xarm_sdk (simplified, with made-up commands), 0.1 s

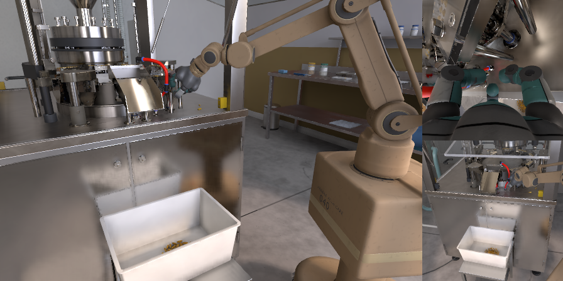R 707 -317 1064, 64 -44 -63, -59 26 -77, 25, tips 0 -22 110, 20 11 110, -20 12 110. Camera 652 754 1236, -7 -94 -34, -100 8 0
arm.set_servo_cartesian([707.3, -317.1, 1064.0, -129.4, -5.3, -120.1])
arm.set_gripper_position(158)
arm.move_thumb(0.0, -22.4, 109.6)
arm.move_index(19.7, 11.3, 109.9)
arm.move_middle(-19.9, 11.5, 109.8)

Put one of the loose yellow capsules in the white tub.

arm.set_servo_cartesian([694.1, -313.7, 1065.4, -129.8, -4.7, -122.6])
arm.set_gripper_position(159)
arm.move_index(19.7, 11.0, 109.9)
arm.move_middle(-19.9, 11.9, 109.8)
